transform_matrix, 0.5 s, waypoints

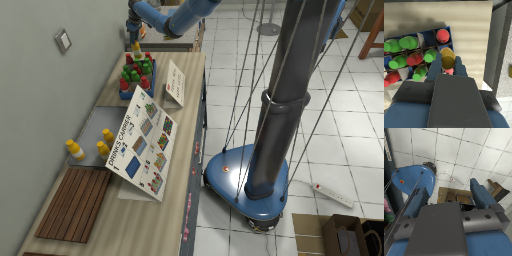R 321 -495 974, 0 0 -100, 0 -100 0, 94. L 646 535 1016, 18 27 -95, 83 -56 0, 29. Base. Camera -736 491 1761, 64 -11 -76, -25 -96 -7
right matrix: 1.000 0.000 -0.001 0.321 0.000 -1.000 -0.001 -0.495 -0.001 0.001 -1.000 0.974; gripper: 0.094
left matrix: 0.527 0.831 0.180 0.646 0.786 -0.557 0.268 0.535 0.323 0.000 -0.946 1.016; gripper: 0.029
base: 0.000 0.000 0.000

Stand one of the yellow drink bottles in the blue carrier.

left matrix: 0.527 0.830 0.181 0.645 0.785 -0.558 0.268 0.535 0.324 0.001 -0.946 0.927; gripper: 0.023
